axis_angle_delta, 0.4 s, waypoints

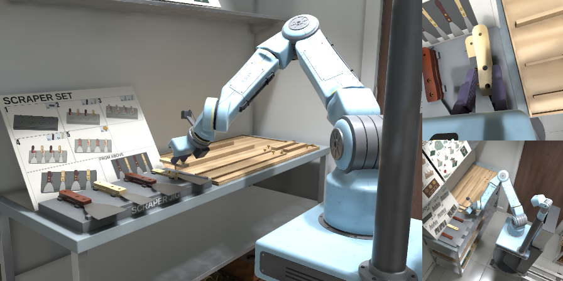R 566 19 75, 70 -5 -71, -7 -100 0, 23. Base. Camera -248 843 363, 64 -74 -20, -76 -65 0

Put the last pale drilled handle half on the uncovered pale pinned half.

position: 0.5 2.2 -0.7; rotation: 0.04 -0.01 1.00 4.1; gripper: 0.0
base: 0.0 0.0 0.0
